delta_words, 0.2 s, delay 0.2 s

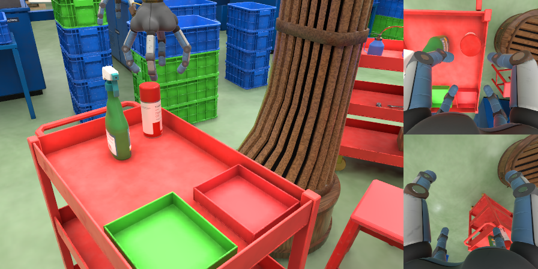R -312 262 1437, 0 100 0, 50 0 -87, 195, tips 0 -110 179, 109 0 179, 0 109 179, -109 0 179. L -125 306 933, 2 100 -1, 7 1 100, 109, tips 0 65 179, 65 0 179, 0 -64 179, -65 0 179. Camera 1257, 0 49 87, 100 -1 0

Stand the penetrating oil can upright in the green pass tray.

R tipaway 0 L left 37 down 29 away 39 cw 1 tipleft 1 open 1t500500500i501500500m500499500r499500500
